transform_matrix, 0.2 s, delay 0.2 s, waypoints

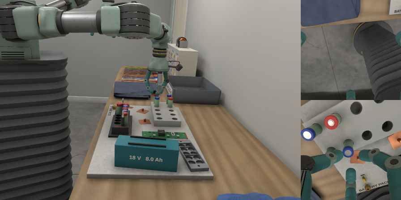R 549 -238 114, -1 0 -100, -98 -18 1, 30, tips 0 -23 147, 20 12 147, -20 11 146. L 441 104 330, 0 0 -100, 0 -100 0, 142, tips 0 82 147, 71 -41 147, -71 -41 147. Base. Camera 60 -1074 379, 46 83 -30, 88 -47 6
right matrix: 0.177 -0.984 -0.009 0.549 -0.984 -0.177 -0.002 -0.238 0.000 0.009 -1.000 0.114; gripper: 0.030; thumb: 0.000 -0.023 0.147; index: 0.020 0.012 0.147; middle: -0.020 0.011 0.146
left matrix: 1.000 0.001 -0.002 0.441 0.001 -1.000 0.000 0.104 -0.002 0.000 -1.000 0.330; gripper: 0.142; thumb: 0.000 0.082 0.147; index: 0.071 -0.041 0.147; middle: -0.071 -0.041 0.147
base: 0.000 0.000 0.000

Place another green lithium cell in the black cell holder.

right matrix: 0.183 -0.983 -0.003 0.556 -0.983 -0.183 -0.001 -0.236 0.001 0.004 -1.000 0.108; gripper: 0.029; index: 0.019 0.011 0.147; middle: -0.019 0.011 0.147
left matrix: 1.000 0.001 -0.001 0.440 0.001 -1.000 -0.001 0.103 -0.001 0.001 -1.000 0.330
